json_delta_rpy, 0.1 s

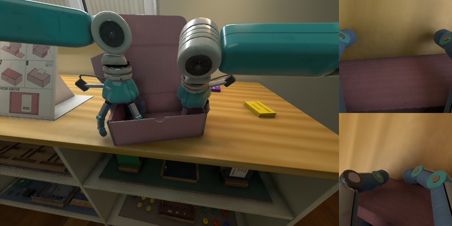R 518 -73 31, 56 -11 -82, -65 55 -52, 31, tips 0 -20 123, 20 0 123, 0 25 123, -22 0 124. L 462 126 17, 0 7 -100, 64 77 5, 114, tips 0 61 123, 62 0 123, 0 -66 123, -61 0 123. Base. Head 0 31. Camera 166 0 224, 86 0 -51, 0 -100 0

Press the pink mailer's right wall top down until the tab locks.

{"right": {"grip": 0.22, "thumb": {"thumb_x": 0.0, "thumb_y": 1.5, "thumb_z": 0.0}, "index": {"index_x": -1.9, "index_y": 0.0, "index_z": 0.0}, "middle": {"middle_x": 0.0, "middle_y": 0.3, "middle_z": 1.2}, "ring": {"ring_x": -2.9, "ring_y": 0.0, "ring_z": 0.2}}, "left": {"grip": 0.79}}
